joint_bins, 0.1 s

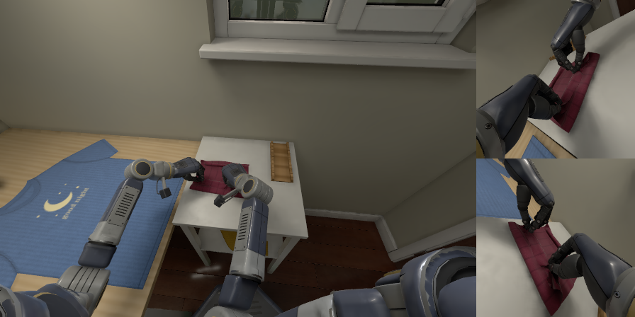R joints 94 -47 -83 98 -6 -51 -54, 513 11 837, 28 12 -95, 87 39 31, 0, tips 15 38 125, 22 48 125, 6 48 125, -10 43 56, -22 42 51. L joints 49 35 -61 82 73 -63 -55, 537 123 834, 16 -26 -95, -49 81 -31, 0, tips 12 -41 124, 20 -51 126, 4 -49 124, -13 -48 122, -28 -50 109. Torso joints 564. Base. Camera 111 -4 1423, 67 -4 -74, -6 -100 0

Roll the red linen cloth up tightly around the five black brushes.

129 127 128 127 126 129 129 28 127 120 129 129 135 129 128 135 129 128 127 130 128 128 129 127 128 128 128 126 130 131 30 128 136 130 128 121 129 128 124 129 128 124 128 128 124 128 128 128 128 128
